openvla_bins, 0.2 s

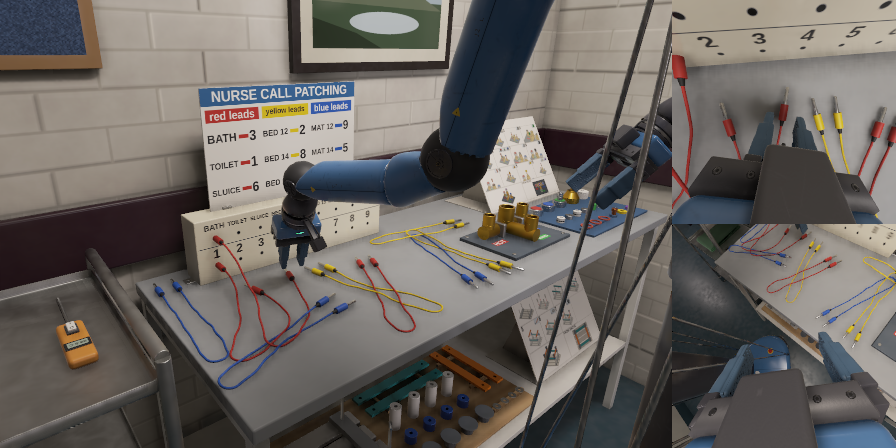R 444 -59 819, -68 67 29, 5 -34 94, 94. L -99 79 1039, -16 73 67, 93 -13 35, 30. Base. Camera 1269, 0 -94 -35

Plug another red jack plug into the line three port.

128 128 128 128 128 128 255 128 132 131 128 128 128 80 128 128 128
